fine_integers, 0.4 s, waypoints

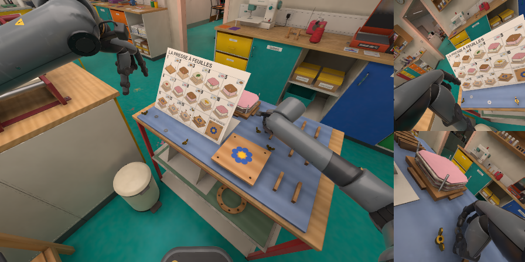R 623 -333 11, 1 0 -100, 94 -33 1, 5, tips 16 30 107, 25 58 109, 6 45 63, -14 42 56. L 553 185 296, 0 0 -100, -99 17 0, 67, tips 17 12 122, 29 -101 125, 6 -44 75, -13 -40 67. Base. Head 0 47. Camera 129 0 520, 68 -1 -73, -1 -100 0
62332,-33256,1103,25598,18103,145,510,1632,3002,10727,2498,5843,10909,560,4481,6329,-1352,4237,5634,55328,18462,29562,-20215,23998,51,6748,1692,1165,12229,2854,-10091,12478,560,-4374,7533,-1307,-3994,6724,0,0,0,-85,8189

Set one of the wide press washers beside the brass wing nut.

62297,-33262,1501,25620,18111,104,981,1632,2746,10718,2500,6207,10927,560,4486,6325,-1335,4195,5666,54157,14071,21399,-21590,22825,-35,4019,1704,-709,11868,2655,-7928,11226,560,-4401,7581,-1355,-3990,6715,-1,-1,0,-61,8186
